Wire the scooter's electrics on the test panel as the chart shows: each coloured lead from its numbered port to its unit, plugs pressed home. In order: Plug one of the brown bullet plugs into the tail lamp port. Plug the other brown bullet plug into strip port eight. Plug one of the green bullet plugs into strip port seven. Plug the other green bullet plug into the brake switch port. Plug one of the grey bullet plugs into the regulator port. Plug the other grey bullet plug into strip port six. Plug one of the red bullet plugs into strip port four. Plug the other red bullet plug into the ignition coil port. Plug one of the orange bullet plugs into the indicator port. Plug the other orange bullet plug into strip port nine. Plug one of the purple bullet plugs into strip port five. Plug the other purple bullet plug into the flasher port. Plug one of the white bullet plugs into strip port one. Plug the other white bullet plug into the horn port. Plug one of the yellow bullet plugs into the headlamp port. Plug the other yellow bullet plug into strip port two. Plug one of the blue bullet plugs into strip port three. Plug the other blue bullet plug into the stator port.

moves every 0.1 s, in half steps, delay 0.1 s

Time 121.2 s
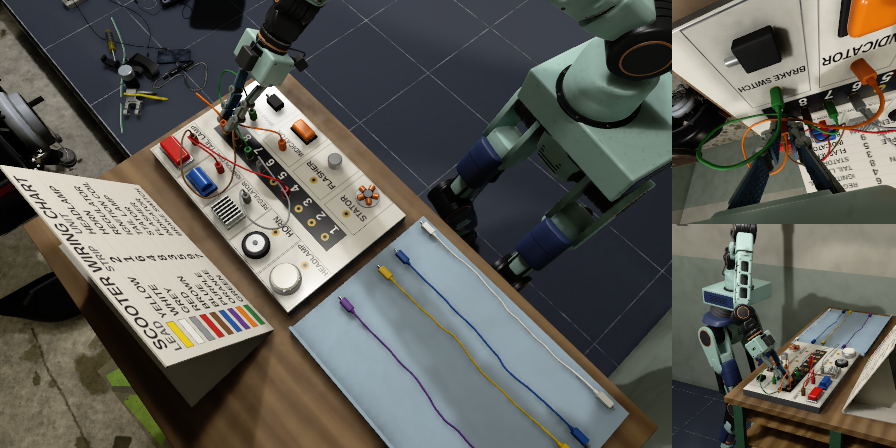C566 R448721409447576462559501420014e540604410

R501520498
R501522498
hold
R500518500502500496500
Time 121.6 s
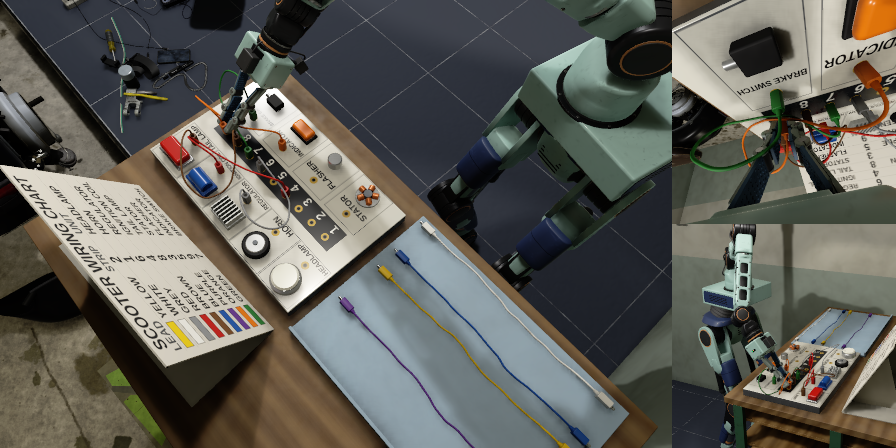C566 R448722408446575462559502420014e539605411

R500510500
R500504500
R502500501
R502498501
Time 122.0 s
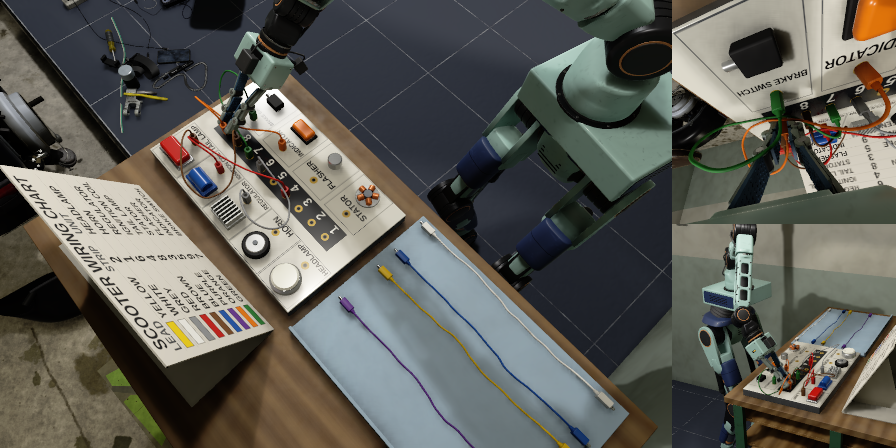C566 R448723408447576462559502420013e539605410

R500496500
hold
hold
R502496501500500500515
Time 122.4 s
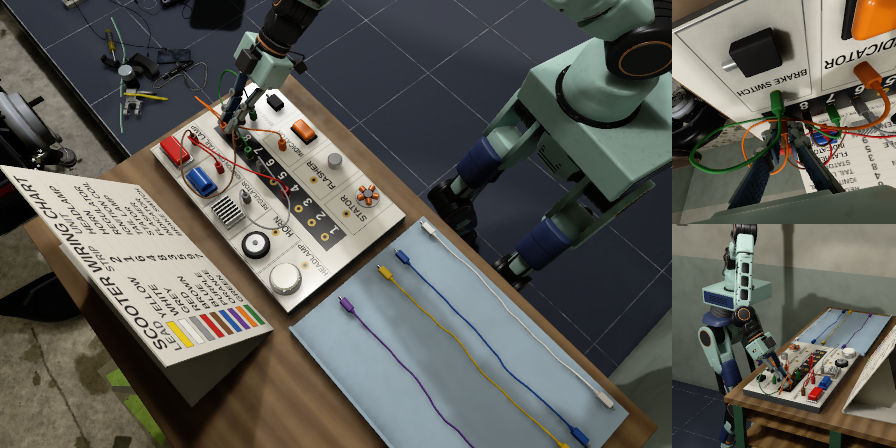C566 R448723408448576463559501420013e539605410

R502496501500500500505
hold
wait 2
R498498499
R498498499500500500491
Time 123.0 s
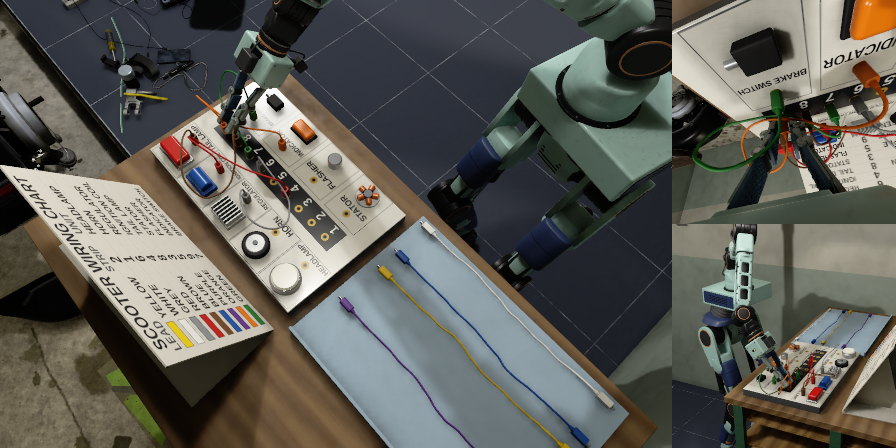C566 R448722409448576463559502420019e540604410

R498500499500500500491
R500500500500500500493
R500500500500500500493
R500500500500500500493
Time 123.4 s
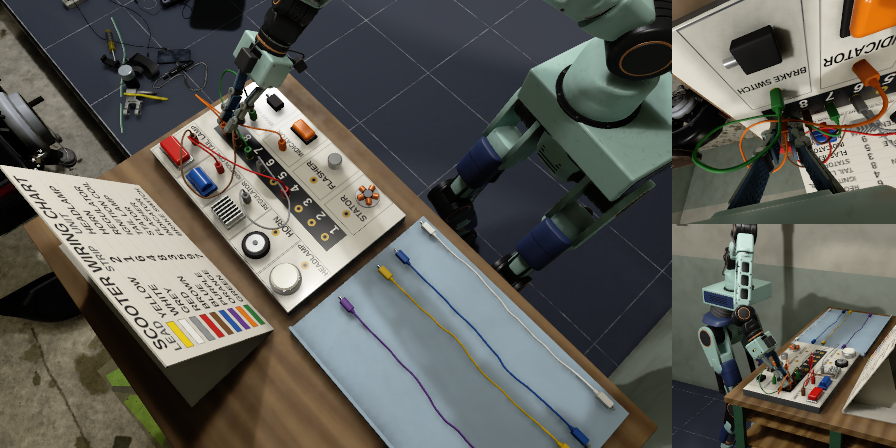C566 R448722408448576463559501420014e540604410

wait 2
R500504500
R500508500
R500512500
R500516500500500500500
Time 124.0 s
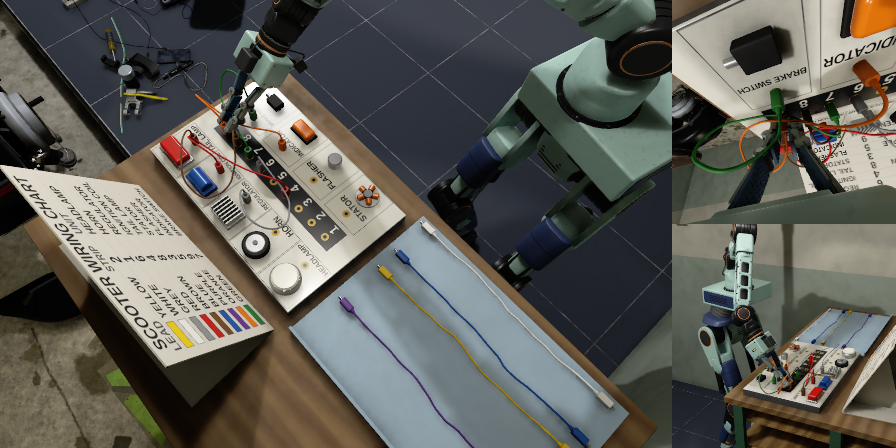C566 R448722408447576462560502420013e539604410

R500518500
hold
R499512497
R499506497
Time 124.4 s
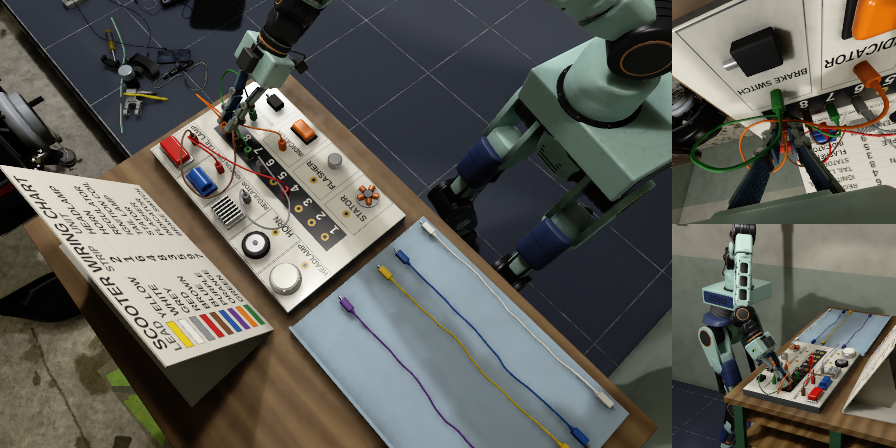C566 R448722408447575462560502420013e540605411

R501504498
R500500500
hold
hold
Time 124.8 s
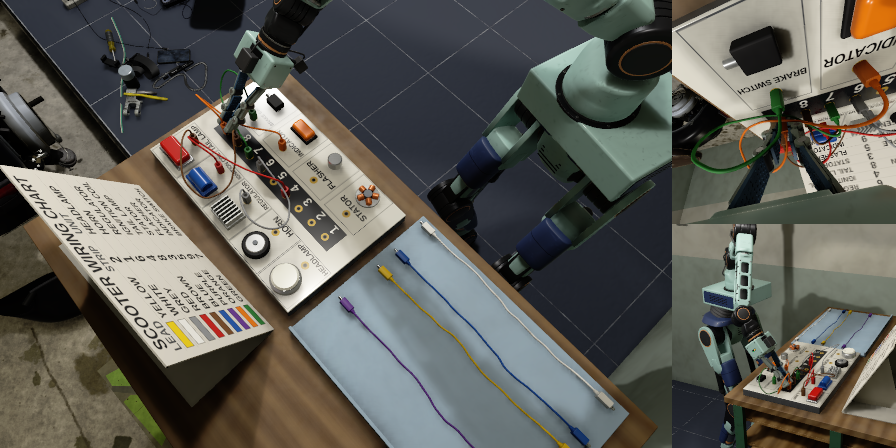C566 R448722408447576462560502420013e540604410

R501504498496500507500
R502506501492500512500
R500510500494500508500
R498514499
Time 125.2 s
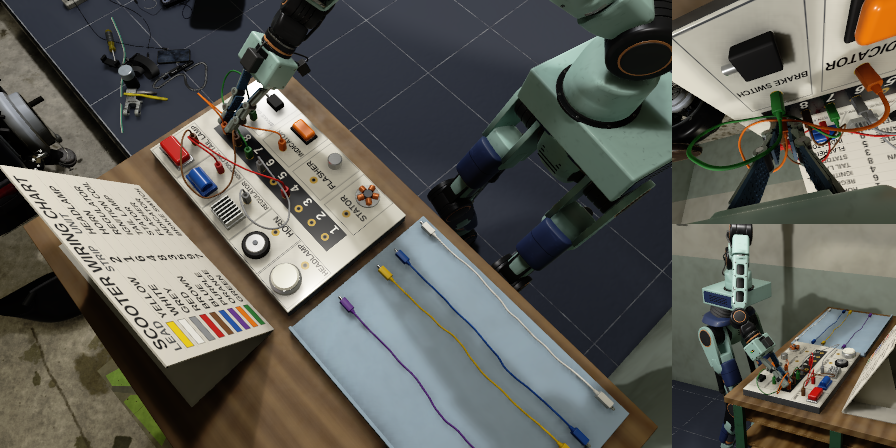C566 R448722409443571459559502420013e540605415

R498516499
R498514499
R498510499
R498504499
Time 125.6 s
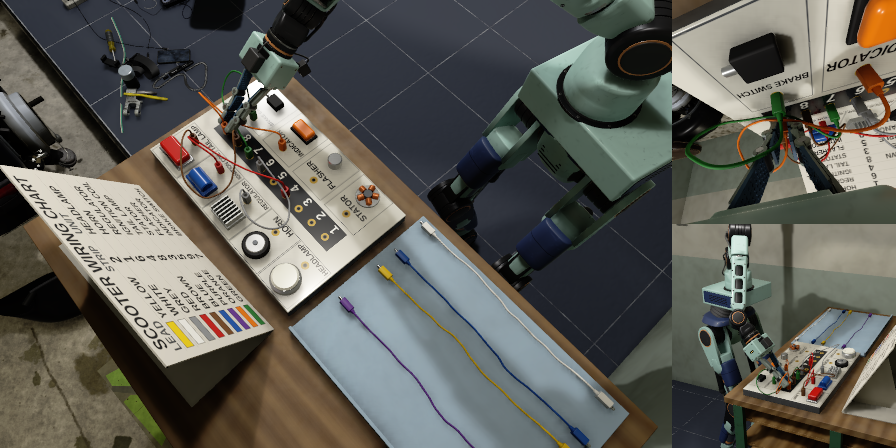C566 R448722409442571459559502420013e540605415

R498500499
R498498499
hold
hold
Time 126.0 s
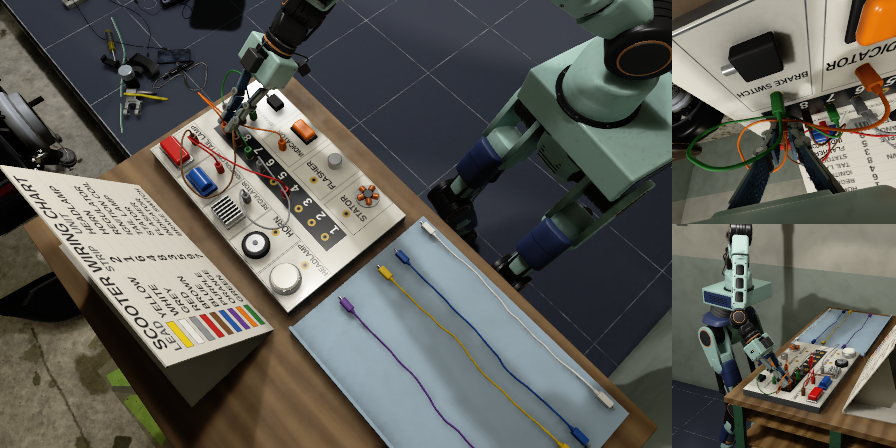C566 R448722409443572460559502420013e540605414

hold
R500498500500500500515
R500498500500500500507
R500498500
hold
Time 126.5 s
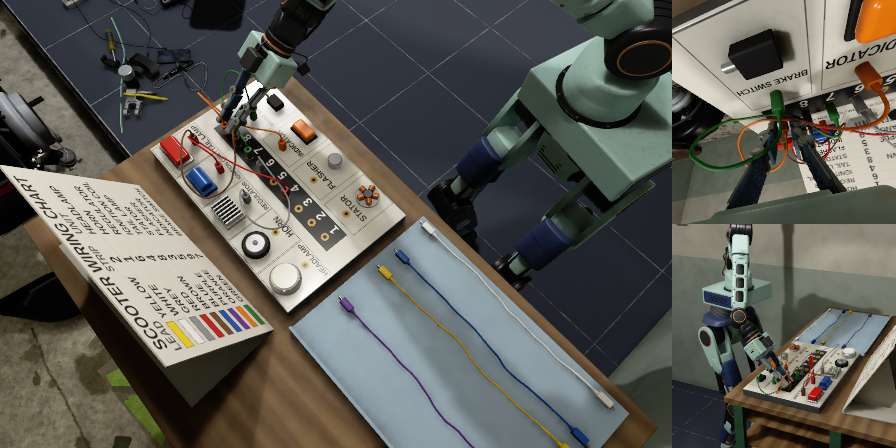C566 R448722409443572460559502420021e540604414

R502498501
R511488505
R521470513500500500504
R528438512
R532410507502498501500
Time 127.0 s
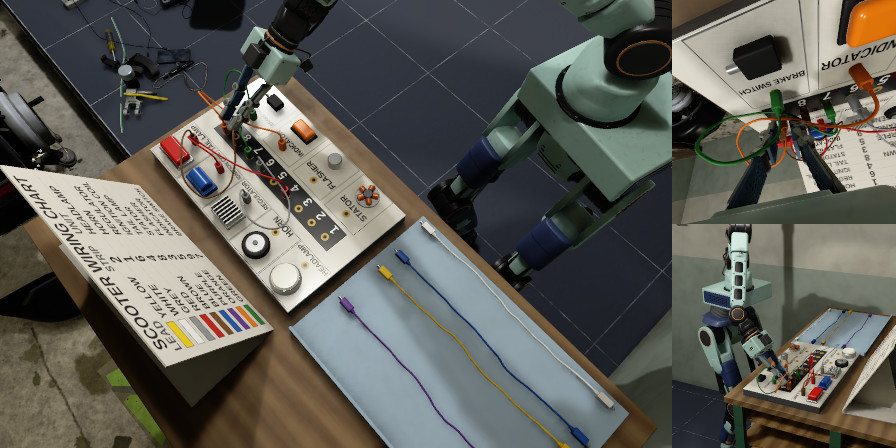C566 R450719410443572460559502420022e542601414

R526390493510494503500
R517380479520490505500
R512380472532486507500e567420433
R512386468541480507500
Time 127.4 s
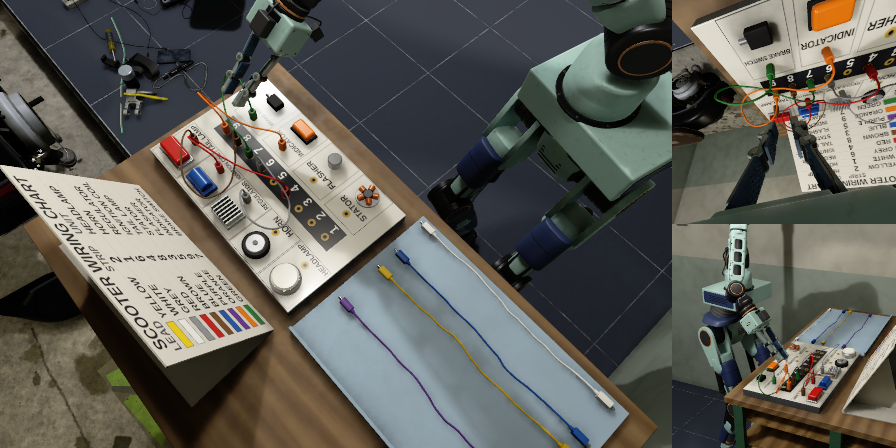C566 R456696409442573464562510422024e554584409

R520412452544478506500
R532440436546478507500
R546468413547478505500
R555488402545478504500
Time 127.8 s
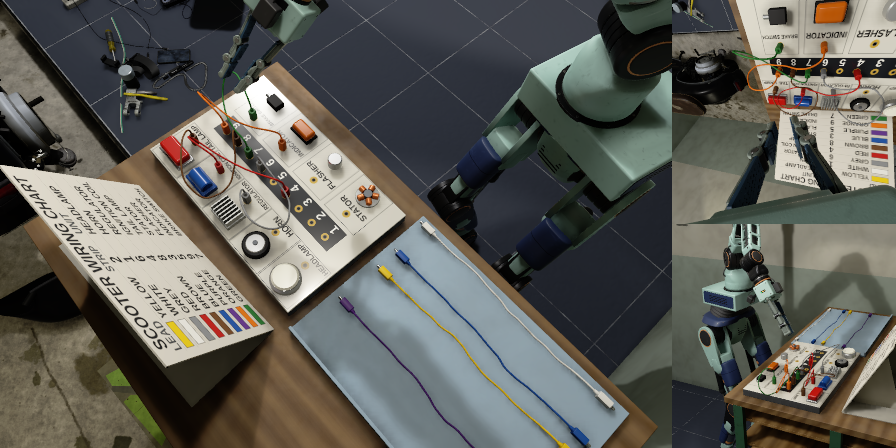C566 R462676397442579481572539443024e574568391

R553500408539480502500
R546502418533482501500e544490435
R544502421531484500500e543496432
R543502428532484498500e543502423
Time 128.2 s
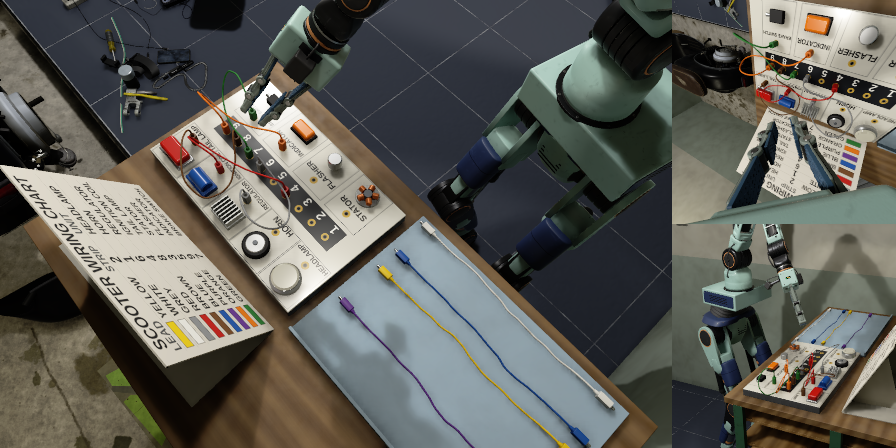C566 R472675380442581494578553465024e582565380

R543500423532484498500e546508418
R544504421533484496500e546514416
R551514411538480496500e551526402
R555526402543478495500e556542387
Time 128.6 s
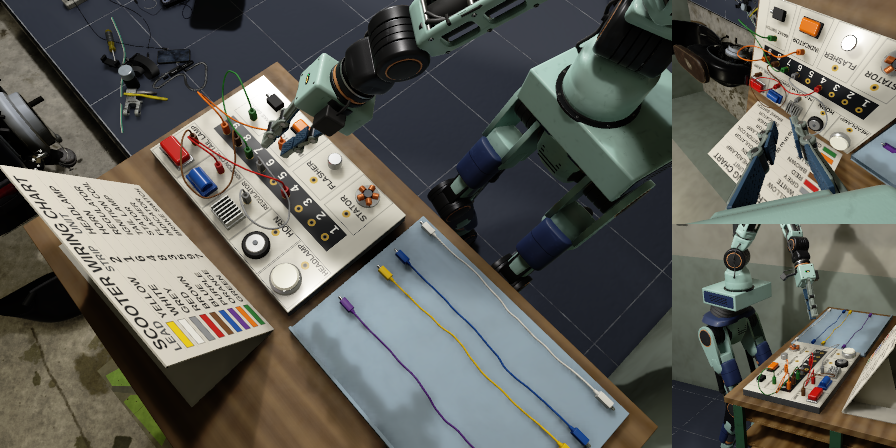C566 R482676364443582507581557488024e592566364

R556542401546478494500
R555558402547476492500
R554568406546478489500
R552570410546478489500
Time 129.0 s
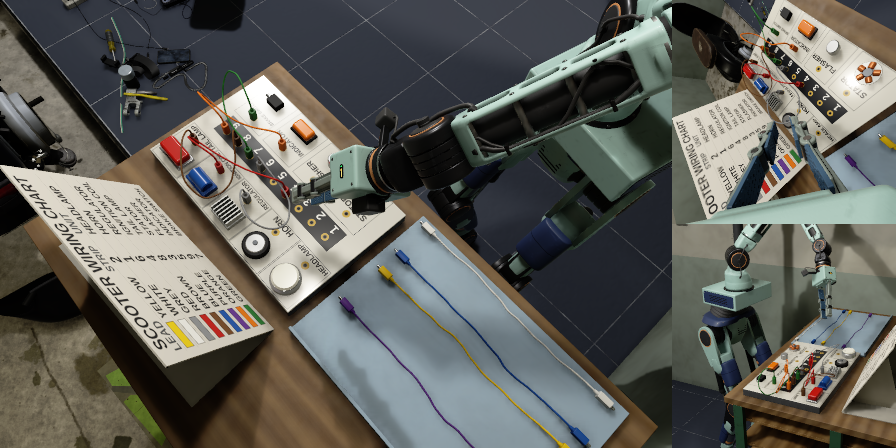C566 R495686340445579526583550526024e605583334

R553568412544478488500
R553570412543480486500
R548572417542480483500
R546580422540480482500e501598445
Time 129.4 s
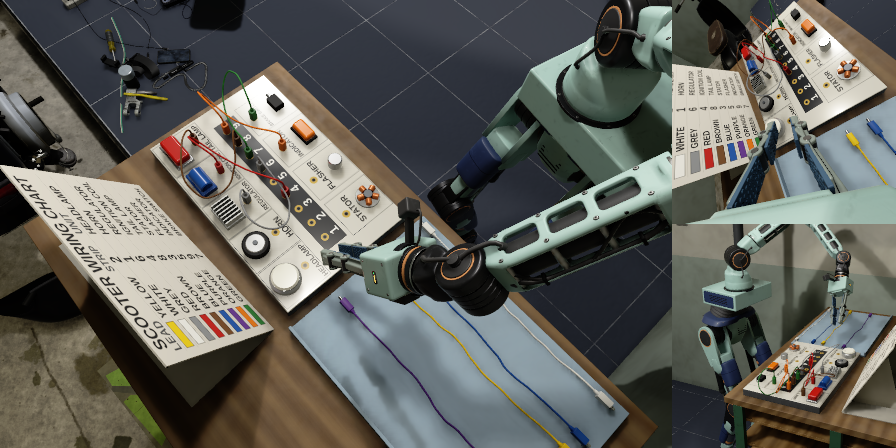C566 R507701321446572544581528552024e609602318

R537584436537482485500e493602452
R529582450531486487500e487594464
R518562469521490490500
R511536483510494494500
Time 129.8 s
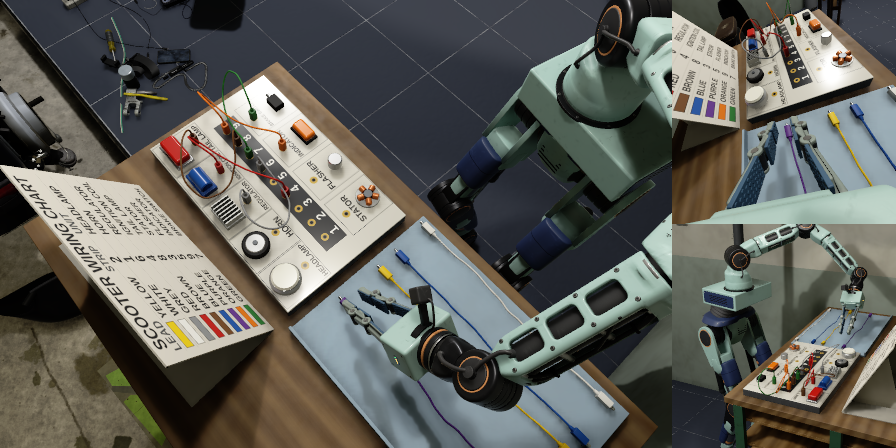C566 R514717309448565555576505565024e608619311

R504516493502498496500
hold
hold
hold
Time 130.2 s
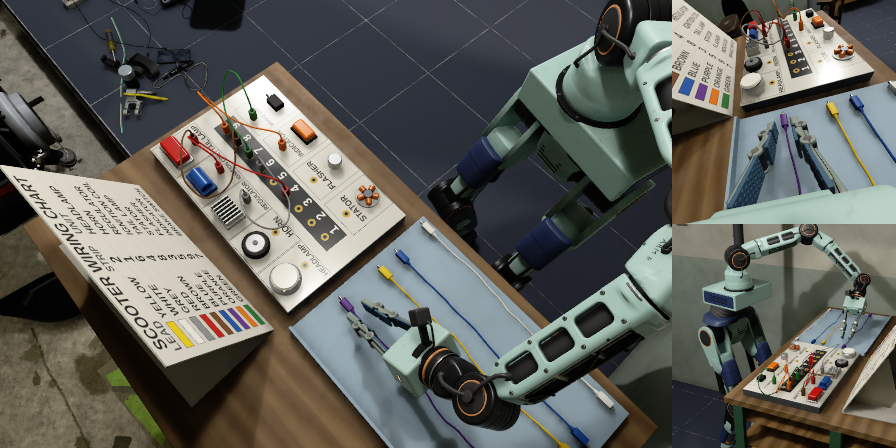C566 R515722307449564557574500567024e606624310

R495504506
R487510513
R479516519498500499500
R479522521
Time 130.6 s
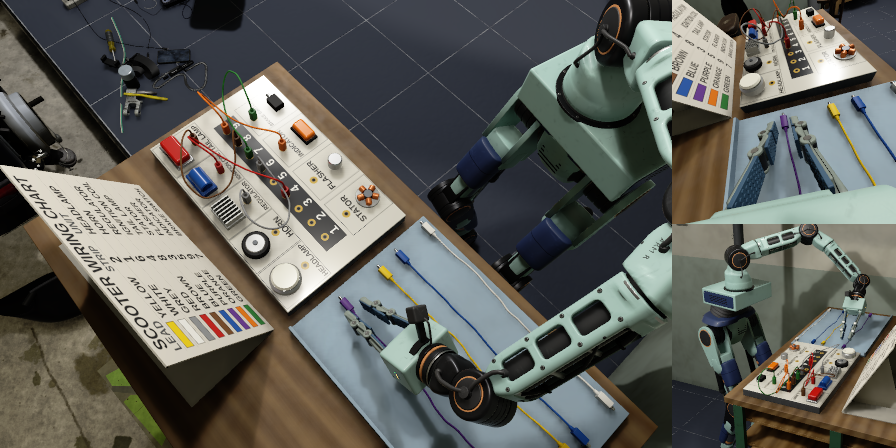C566 R513723308449565557574500567024e604624310

R484524519
R491522509
R496516503498500499500
R497512501
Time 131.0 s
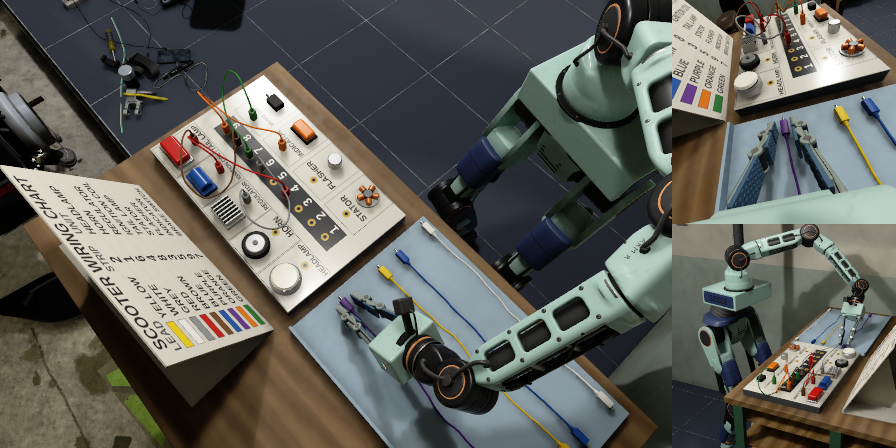C566 R510727311449565557575500567024e602626310

hold
R499504502
R499504502500500500476
hold
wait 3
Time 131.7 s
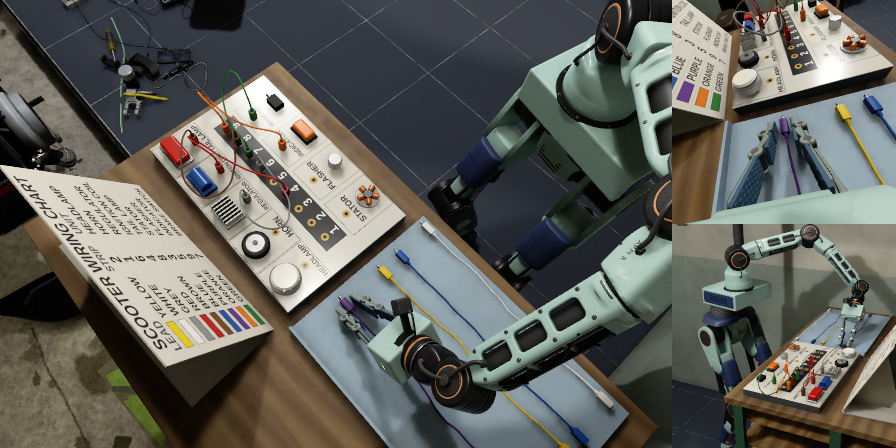C566 R510728312449565556575500567024e602627310

hold
hold
hold
R498502499
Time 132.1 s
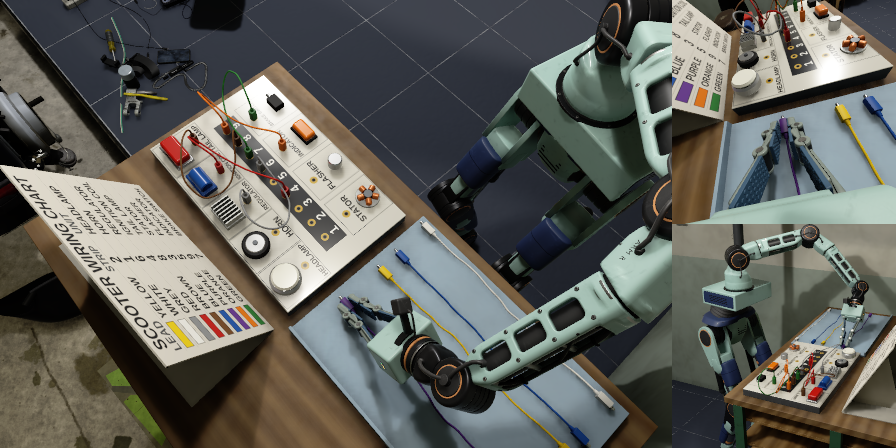C566 R510729312450565556575500567013e602627310

hold
hold
R498488499497502501500
R497470501489504504500
R494446513476508508500
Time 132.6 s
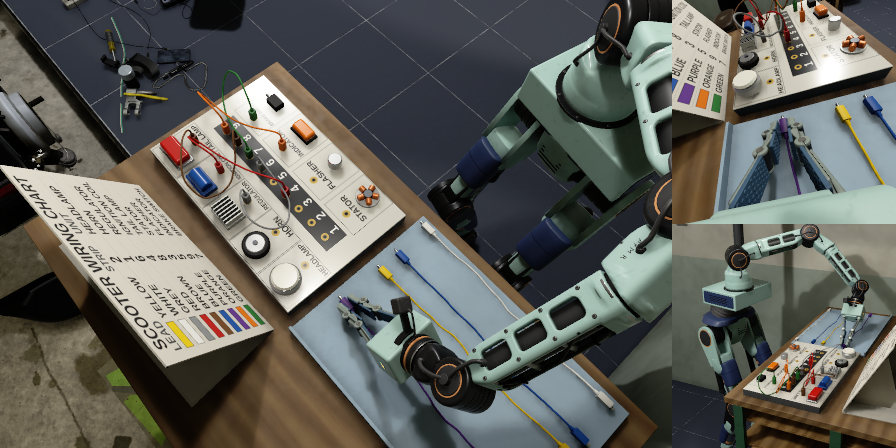C566 R509726312449567555575503566013e602624310

R490428524465514512500
R485424535456520512500e516400539
R477426547452524512500
R472426555447526512500
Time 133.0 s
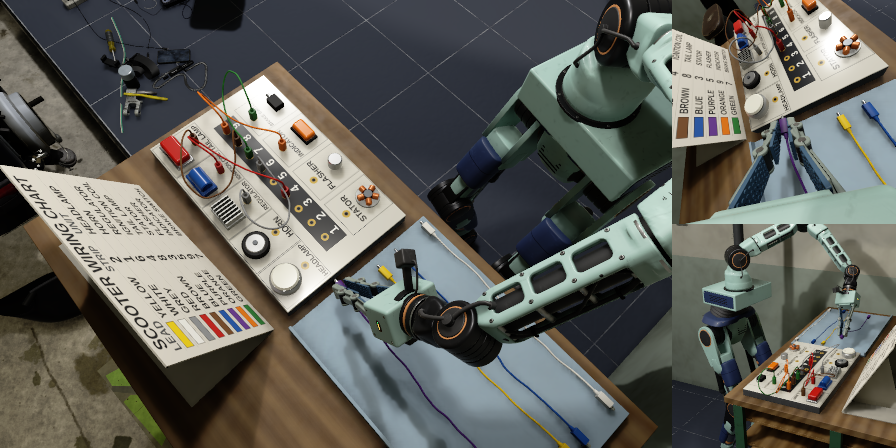C566 R507712317449576541581526553013e605608316

R473426558445528511500
R473428558449528508500
R472432560448528505500
R470446565450528502500
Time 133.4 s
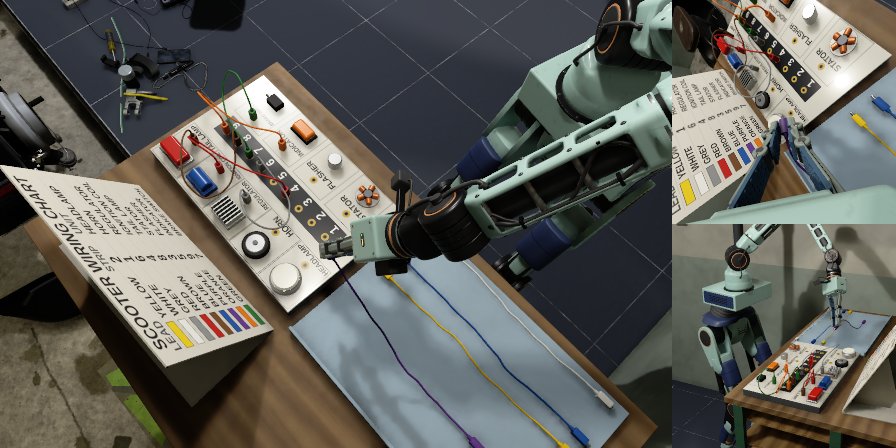C566 R501696330449584519586547520013e603585332

R466462568451526500500
R467478562458522499500e450450605
R471488557463520497500e454466593
R473494554468518497500e454476591
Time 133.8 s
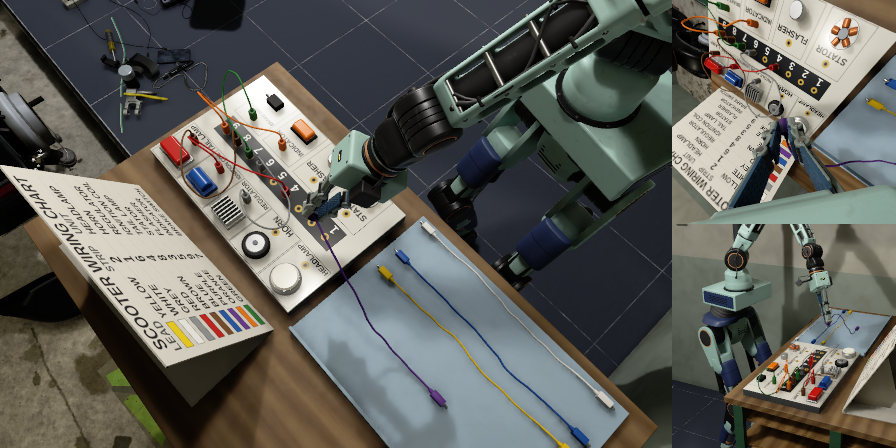C566 R494689344451587498586549486013e593570356

R474494552470516496500e458482593
R478494549470514496500e462486589
R478494549471516495500e466492586
R476496548471516495500e470498583
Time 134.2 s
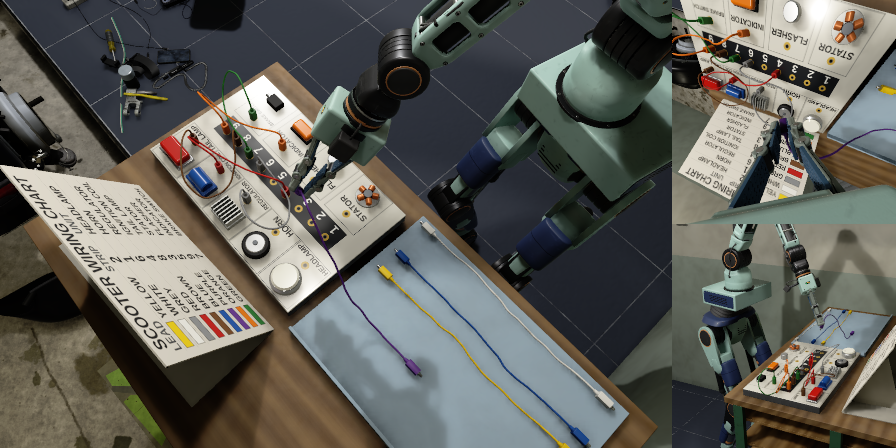C566 R488688356452586483584539462013e583565380

R475502555468516493500e468506578
R474506561464518491500e465510570
R471514568461520489500e455518567
R470528574455522487500e442532572
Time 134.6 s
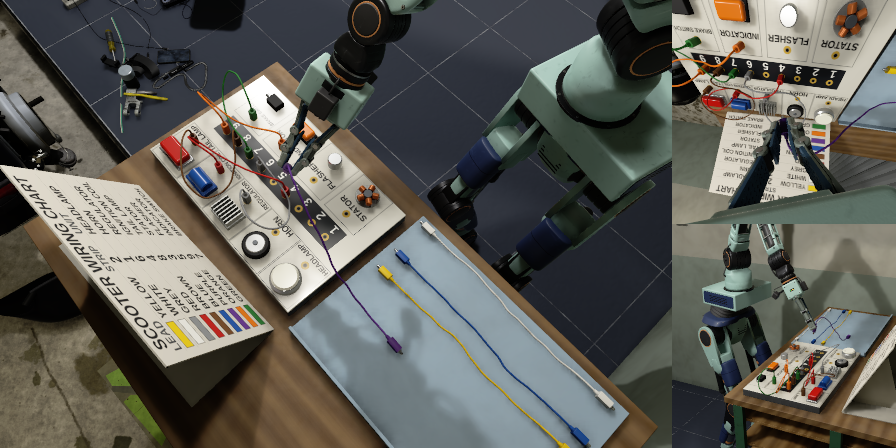C566 R483689367454584470580524445013e577566391

R471548571459520488500e434544570
R474568556470516492500e429556561
R479582534483510494500e432560547
R481588511e437560531
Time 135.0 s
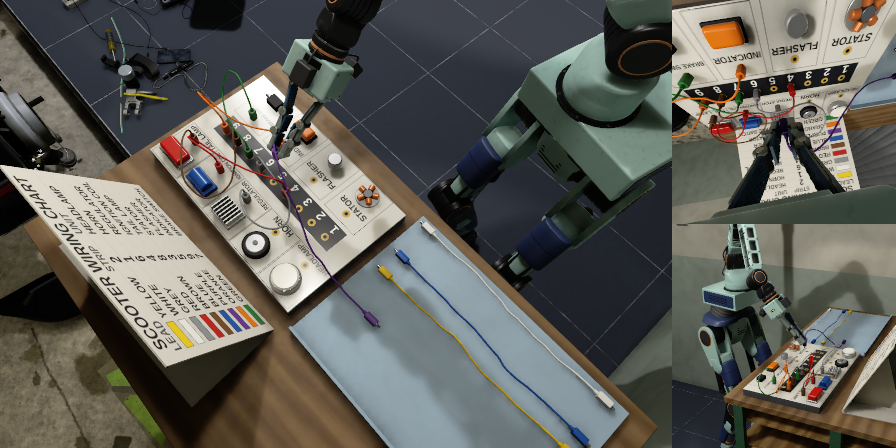C566 R477703380456577454573500431013e560578408

R486574497e451552518
R490552493e467536508
R492528494e481520502
R497510496500500500500e491508500
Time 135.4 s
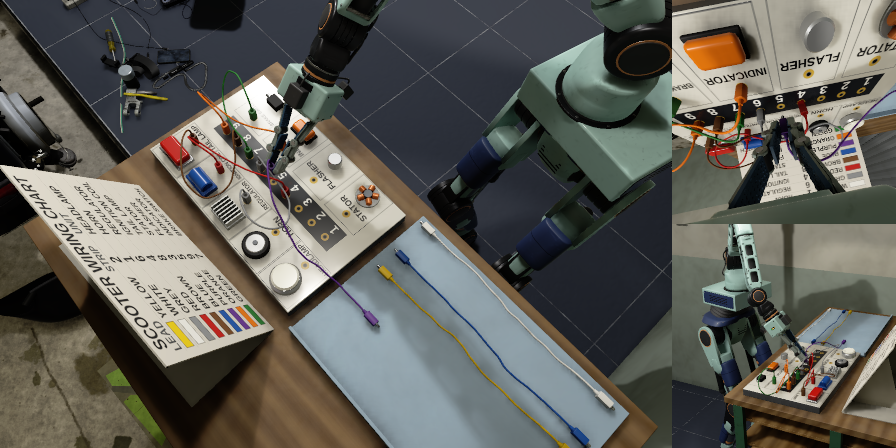C566 R474715379456577454573500431013e552587411

Re498502499
R502500501
hold
hold
hold
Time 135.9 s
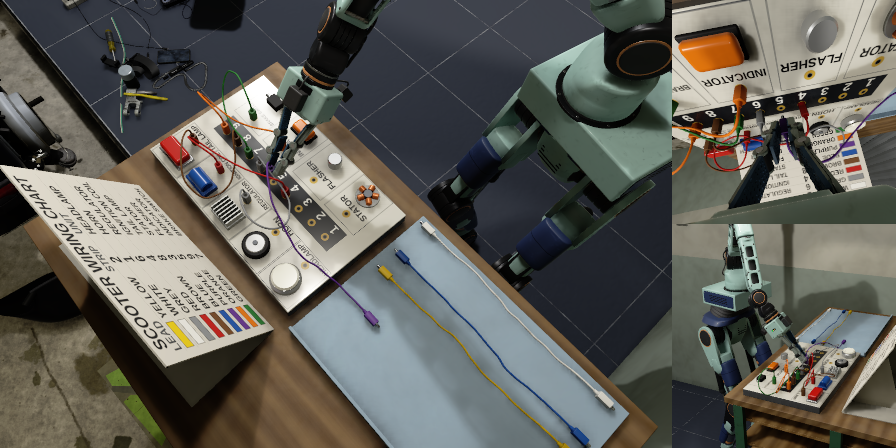C566 R474715379456577453573500431013e552587411

R500512500496500503500
R500522500
R500522500496500503500
R498514499
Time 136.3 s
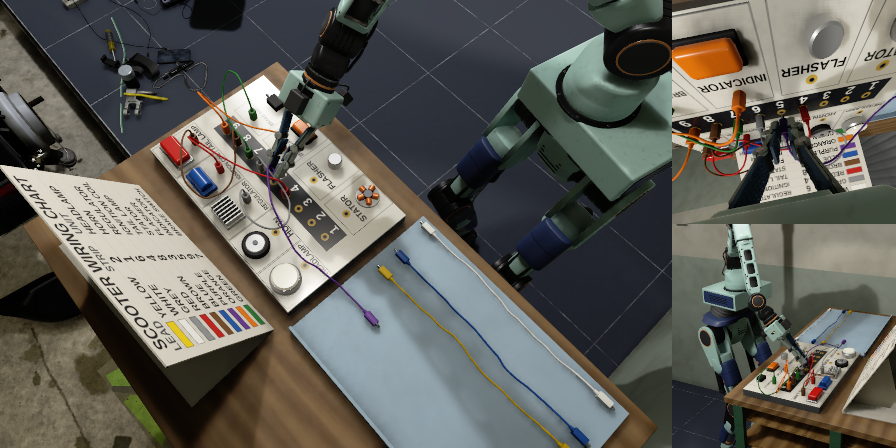C566 R474719379455576452573499431013e550589412

R500512500
R500512500
R500514500
R500516500
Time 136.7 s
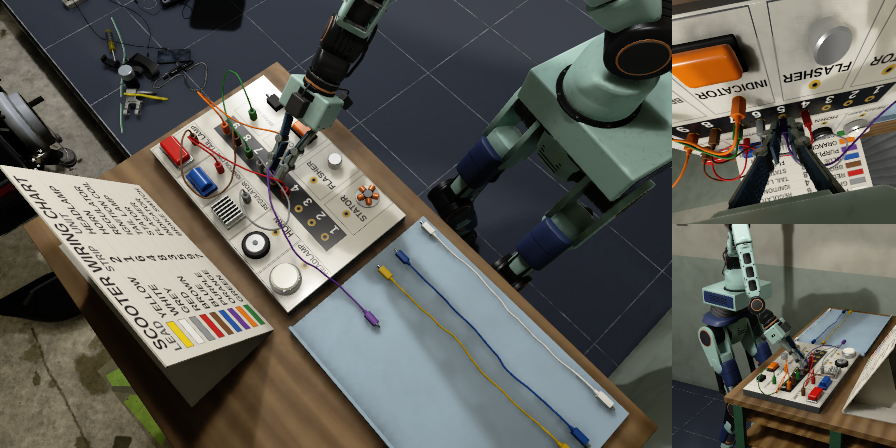C566 R474721379455575451573499431013e548592414

R500520500
R500522500
hold
hold
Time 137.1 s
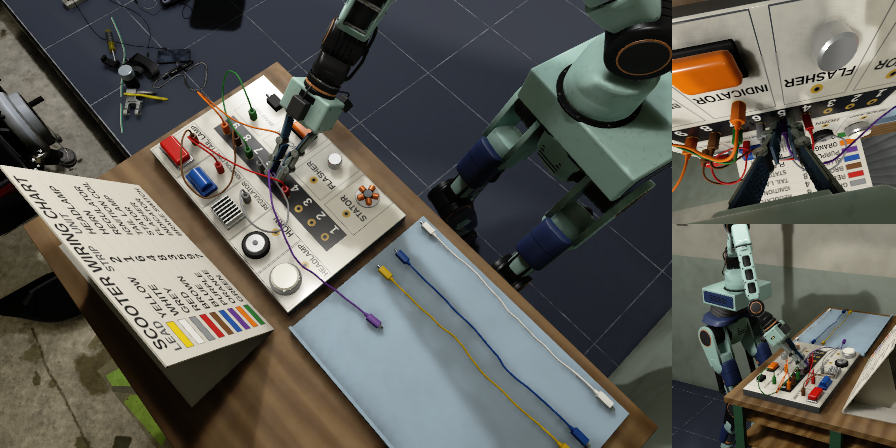C566 R474722379454574451573499431013e548593414

R500510500
R500504500
R500500500
R500498500
hold
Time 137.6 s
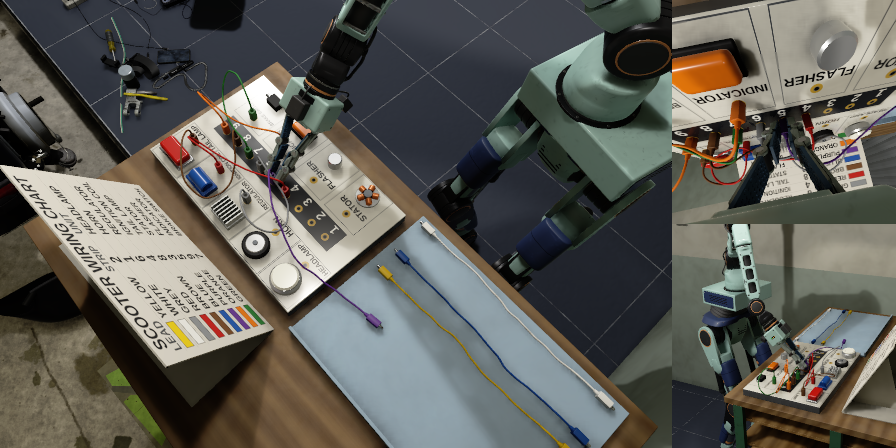C566 R474722379455575451573499431013e548592414

hold
R500498500500500500514
R500498500500500500507
hold
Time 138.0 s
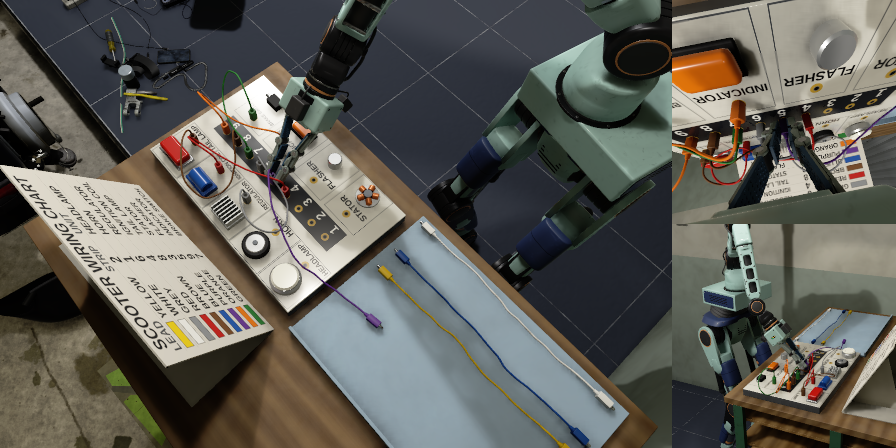C566 R474722379455575452573499431021e548592414

hold
R504492504
R514478512
R526454515500500500504
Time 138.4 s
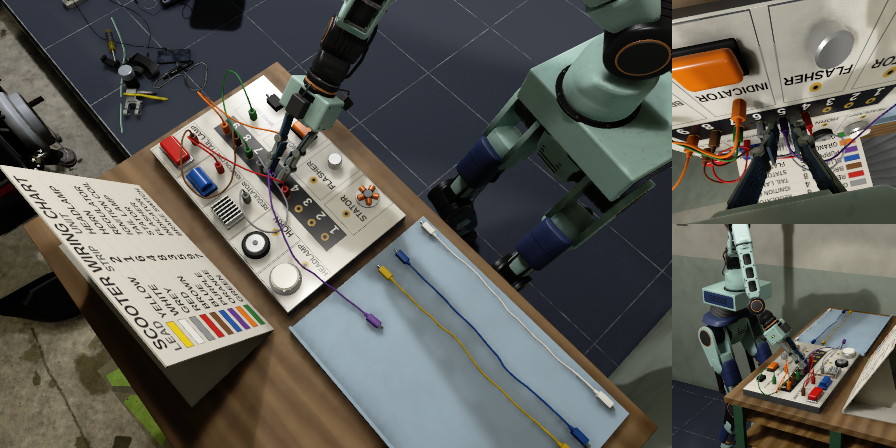C566 R475720380455575452573499431020e550590414

R536424513
R540404504499504493500
R538396492496508482500
R529394483489510472500e566440444
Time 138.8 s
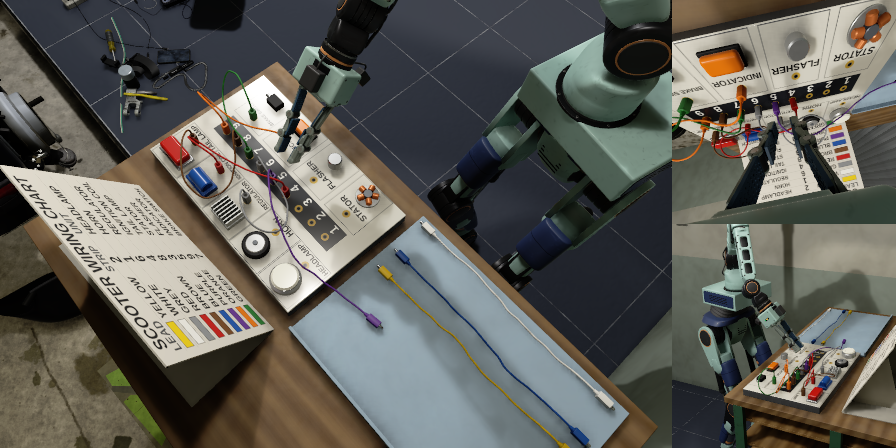C566 R482703382456576452571497429024e560579411

R521398484487516462500e552458441
R516406481487520453500
R516420472488524447500
R520440456491526446500
